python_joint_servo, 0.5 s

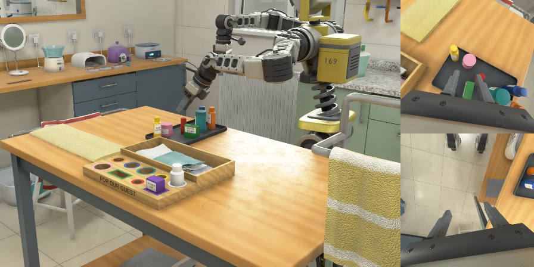R joints 100 10 -92 86 -80 90 -121, 429 25 183, 0 1 -100, -31 95 1, 75. L joints 98 114 -106 134 60 -57 -141, 339 441 120, 56 11 -82, 19 -98 0, 36. Torso joints 433. Base. Camera -643 1752 553, 54 -78 -31, -82 -57 1
right.servo_j([1.744, 0.166, -1.608, 1.504, -1.398, 1.568, -2.118])
right.gripper.move(0.075)
left.servo_j([1.707, 1.993, -1.858, 2.342, 1.049, -0.994, -2.461])
left.gripper.move(0.036)
torso.move(0.433)
base.move(0.000, 0.000, 0.000)

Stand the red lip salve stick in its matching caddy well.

left.servo_j([1.648, 1.783, -1.961, 2.321, 0.862, -0.919, -2.245])
